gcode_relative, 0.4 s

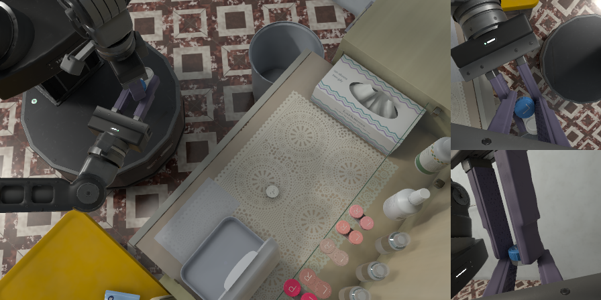R 395 -4 196, -33 95 0, 95 33 0, 28. L 402 -37 222, -1 0 -100, -94 33 0, 29. Camera 796 -217 961, -22 25 -94, 76 65 0

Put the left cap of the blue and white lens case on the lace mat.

T1 G91 G1 X0.0 Y0.0 Z0.0 A0.0 B0.0 C0.0 S0.0
T2 G91 G1 X5.7 Y0.7 Z0.2 A0.0 B0.0 C47.7 S0.5
